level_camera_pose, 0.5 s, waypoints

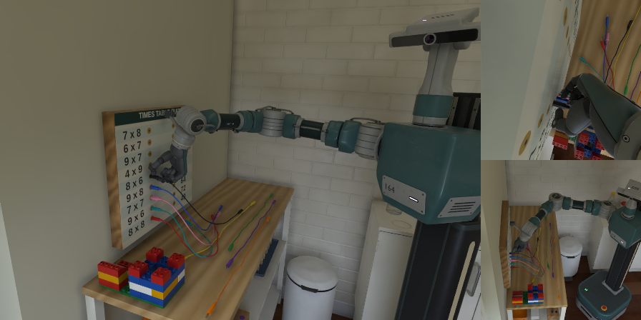R -254 292 816, -69 62 -38, 27 71 66, 11, tips 17 28 106, 18 65 108, 6 43 73, -10 40 65, -22 39 58. Base. Camera 511, 1 26 97, 100 -5 0
R436573454431562462527571566011t500500500i500500500m500500500r500500500l500500500 B500500500

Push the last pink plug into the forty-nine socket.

R442570456432563463528569567011t501500500m500500501r500500501l500500501
